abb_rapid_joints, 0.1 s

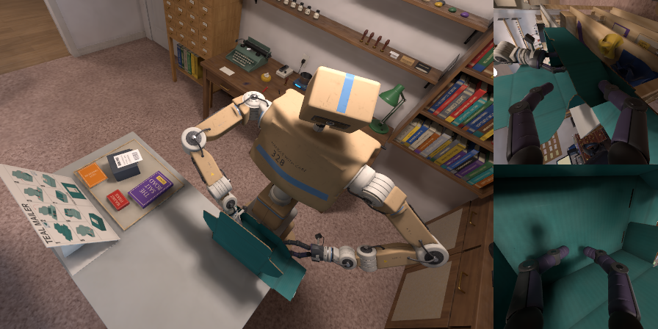R joints 81 15 -110 97 -40 -9 81, 346 0 925, 5 47 -88, 8 88 47, 22, tips 0 -19 145, 0 20 146. L joints -21 71 -34 126 -6 10 27, 244 184 975, 41 -83 -38, -12 37 -92, 73, tips 0 45 146, 0 -44 147. Torso joints 612. Base. Camera 677 129 1932, -53 -30 -79, -64 75 15
T_ROB_R: MoveAbsJ [80.7,14.9,-109.8,97.4,-40.3,-9.4,81.5], vmax, fine, tool0;
T_ROB_R: g_MoveTo 21.8;
T_ROB_R: Set_thumb [0.0,-18.8,144.7];
T_ROB_R: Set_index [0.0,19.6,146.5];
T_ROB_L: MoveAbsJ [-21.5,70.6,-33.5,126.1,-5.9,9.5,27.5], vmax, fine, tool0;
T_ROB_L: g_MoveTo 72.6;
T_ROB_L: Set_thumb [0.0,45.1,146.4];
T_ROB_L: Set_index [0.0,-44.0,146.6];
Set_torso [611.9];
Set_base [0.0,0.0,0.0];

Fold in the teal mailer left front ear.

T_ROB_R: MoveAbsJ [79.9,15.0,-110.4,96.8,-39.7,-9.6,80.6], vmax, fine, tool0;
T_ROB_R: g_MoveTo 45.0;
T_ROB_R: Set_thumb [0.0,-42.0,149.1];
T_ROB_R: Set_index [0.0,18.9,146.4];
T_ROB_L: MoveAbsJ [-1.7,63.5,-35.4,124.2,-27.1,2.8,34.1], vmax, fine, tool0;
T_ROB_L: g_MoveTo 72.0;
T_ROB_L: Set_thumb [0.0,44.2,146.8];
T_ROB_L: Set_index [0.0,-44.3,146.6];
Set_base [-0.1,0.0,0.0];
